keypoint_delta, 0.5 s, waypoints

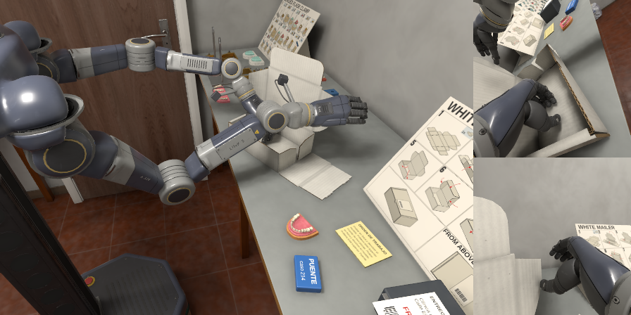R 291 433 731, 63 58 52, 77 -56 -31, 56, tips 15 11 125, 21 82 125, 4 82 125, -12 83 122, -28 85 110. L 61 579 836, 11 99 3, -67 5 74, 23, tips 14 -28 124, 20 -66 125, 4 -66 125, -12 -67 122, -28 -69 109. Base. Camera 598, -2 62 78, 100 3 0

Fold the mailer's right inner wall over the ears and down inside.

R455499466502498499495502503t500500499i500500500m500500500r500500500l500499500 L498513501493500502503499492t508506501i500500500l500501500 B500500500
